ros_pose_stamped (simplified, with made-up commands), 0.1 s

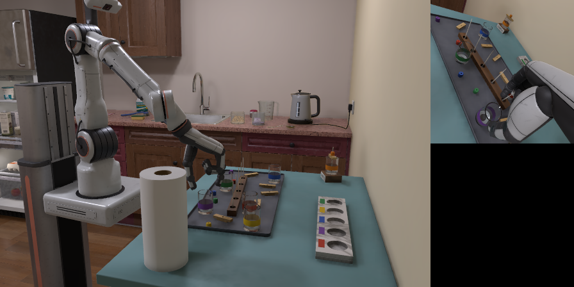R 470 32 107, 1 0 -100, 73 69 1, 39, tips 22 25 177, 21 109 178, 9 62 106, -14 57 94, -30 56 84. Base. Camera 938 -971 486, -39 89 -22, 92 40 0
pose: {position: {x: 0.4697, y: 0.0318, z: 0.1069}, orientation: {x: 0.397, y: 0.918, z: 0.002, w: 0.003}}
gripper: {position: 0.0393}
thumb: {thumb_x: 0.0217, thumb_y: 0.0246, thumb_z: 0.1766}
index: {index_x: 0.0211, index_y: 0.1088, index_z: 0.1778}
middle: {middle_x: 0.0086, middle_y: 0.0617, middle_z: 0.1057}
ring: {ring_x: -0.0138, ring_y: 0.0569, ring_z: 0.0939}
little: {little_x: -0.0304, little_y: 0.0557, little_z: 0.0843}
base: {forward: 0.0000, left: 0.0000, turn_left: 0.000}

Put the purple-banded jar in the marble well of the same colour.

pose: {position: {x: 0.4689, y: 0.0304, z: 0.0803}, orientation: {x: 0.356, y: 0.934, z: 0.001, w: 0.002}}
gripper: {position: 0.0392}
thumb: {thumb_x: 0.0216, thumb_y: 0.0243, thumb_z: 0.1766}
index: {index_x: 0.0210, index_y: 0.1090, index_z: 0.1778}
middle: {middle_x: 0.0092, middle_y: 0.0619, middle_z: 0.1051}
ring: {ring_x: -0.0139, ring_y: 0.0570, ring_z: 0.0941}
little: {little_x: -0.0301, little_y: 0.0558, little_z: 0.0842}
base: {forward: -0.0001, left: 0.0001, turn_left: 0.000}
